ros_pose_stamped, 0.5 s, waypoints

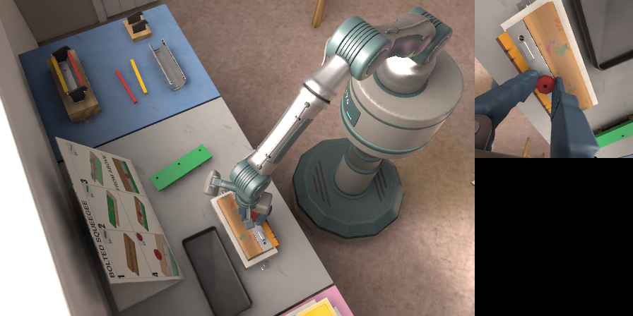R 570 381 912, 1 0 -100, 92 -39 0, 28. Base. Camera 665 822 2111, -7 -46 -88, -99 12 1
pose: {position: {x: 0.5704, y: 0.3811, z: 0.9124}, orientation: {x: 0.835, y: 0.550, z: 0.003, w: 0.000}}
gripper: {position: 0.0283}
base: {forward: 0.0000, left: 0.0000, turn_left: 0.000}

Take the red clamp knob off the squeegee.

pose: {position: {x: 0.5718, y: 0.3930, z: 0.9124}, orientation: {x: 0.586, y: 0.810, z: 0.001, w: -0.001}}
gripper: {position: 0.0004}
base: {forward: -0.0002, left: -0.0002, turn_left: 0.000}
